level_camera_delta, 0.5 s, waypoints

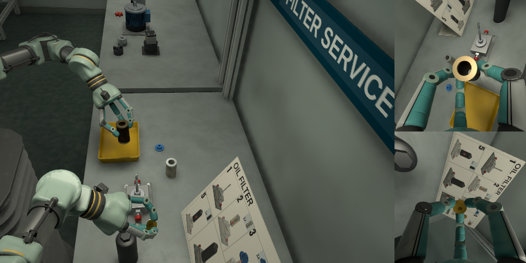R -48 692 395, 72 67 14, 68 -73 0, 20, tips 0 -18 145, 16 9 145, -16 8 145. L -168 720 768, 58 69 -43, -59 -1 -81, 28, tips 0 44 147, 9 -6 146, -10 -6 146. Base. Camera 931, 7 68 73, 100 -10 0

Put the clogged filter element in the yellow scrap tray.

R500500500500500500485t499513493i483492491m518490490 L454556606501491503485t500492498i500504499m501506498
